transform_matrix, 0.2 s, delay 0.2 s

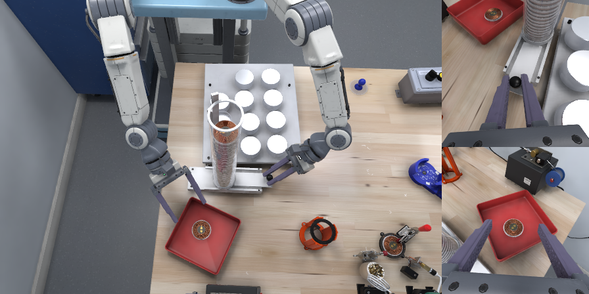R 959 58 110, 63 48 -61, 60 -80 0, 80. L 845 290 54, 30 -65 -70, -91 -42 0, 19. Camera 1131 155 992, -38 -2 -93, -4 100 0
right matrix: 0.488 0.600 0.634 0.959 0.364 -0.800 0.476 0.058 0.793 -0.001 -0.609 0.110; gripper: 0.080
left matrix: 0.297 -0.907 0.300 0.845 -0.633 -0.422 -0.649 0.290 0.715 0.003 -0.700 0.054; gripper: 0.019

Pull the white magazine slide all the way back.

right matrix: 0.487 0.600 0.634 0.959 0.365 -0.800 0.477 0.059 0.793 -0.001 -0.609 0.110
left matrix: 0.303 -0.903 0.305 0.845 -0.637 -0.430 -0.640 0.291 0.709 -0.001 -0.705 0.054; gripper: 0.044
